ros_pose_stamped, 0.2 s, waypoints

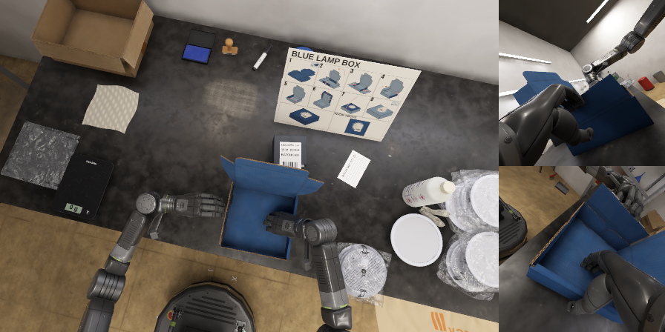R 592 -215 21, 2 -8 -100, 0 100 -8, 77, tips 15 1 124, 21 93 126, 4 93 125, -13 94 122, -27 95 107. L 594 18 88, 12 -79 -60, -8 60 -80, 49, tips 15 -14 124, 21 -78 125, 4 -79 125, -12 -80 122, -27 -82 109. Base. Camera 543 -104 1113, 22 5 -97, 22 -98 0
right_pose: {position: {x: 0.5923, y: -0.2149, z: 0.0207}, orientation: {x: -0.001, y: 0.999, z: -0.038, w: 0.012}}
right_gripper: {position: 0.0770}
right_thumb: {thumb_x: 0.0148, thumb_y: 0.0012, thumb_z: 0.1243}
right_index: {index_x: 0.0207, index_y: 0.0933, index_z: 0.1255}
right_middle: {middle_x: 0.0043, middle_y: 0.0930, middle_z: 0.1253}
right_ring: {ring_x: -0.0127, ring_y: 0.0939, ring_z: 0.1216}
right_little: {little_x: -0.0274, little_y: 0.0950, little_z: 0.1070}
left_pose: {position: {x: 0.5944, y: 0.0185, z: 0.0883}, orientation: {x: -0.064, y: 0.893, z: -0.444, w: 0.034}}
left_gripper: {position: 0.0492}
left_thumb: {thumb_x: 0.0150, thumb_y: -0.0144, thumb_z: 0.1242}
left_index: {index_x: 0.0207, index_y: -0.0780, index_z: 0.1252}
left_middle: {middle_x: 0.0043, middle_y: -0.0793, middle_z: 0.1253}
left_ring: {ring_x: -0.0122, ring_y: -0.0797, ring_z: 0.1216}
left_little: {little_x: -0.0274, little_y: -0.0820, little_z: 0.1090}
base: {forward: 0.0000, left: 0.0000, turn_left: 0.000}

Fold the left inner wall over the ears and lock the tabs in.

right_pose: {position: {x: 0.5909, y: -0.2144, z: 0.0083}, orientation: {x: -0.002, y: 0.998, z: -0.055, w: 0.005}}
right_gripper: {position: 0.0814}
right_thumb: {thumb_x: 0.0148, thumb_y: 0.0027, thumb_z: 0.1245}
right_index: {index_x: 0.0208, index_y: 0.0930, index_z: 0.1256}
right_middle: {middle_x: 0.0023, middle_y: 0.1060, middle_z: 0.1263}
right_ring: {ring_x: -0.0126, ring_y: 0.0941, ring_z: 0.1216}
right_little: {little_x: -0.0281, little_y: 0.0946, little_z: 0.1069}
left_pose: {position: {x: 0.5965, y: -0.0048, z: 0.0860}, orientation: {x: -0.057, y: 0.898, z: -0.436, w: 0.026}}
left_gripper: {position: 0.0504}
left_thumb: {thumb_x: 0.0150, thumb_y: -0.0141, thumb_z: 0.1242}
left_index: {index_x: 0.0208, index_y: -0.0796, index_z: 0.1253}
left_middle: {middle_x: 0.0043, middle_y: -0.0795, middle_z: 0.1254}
left_ring: {ring_x: -0.0122, ring_y: -0.0798, ring_z: 0.1216}
left_little: {little_x: -0.0276, little_y: -0.0821, little_z: 0.1090}
base: {forward: 0.0000, left: -0.0001, turn_left: 0.000}
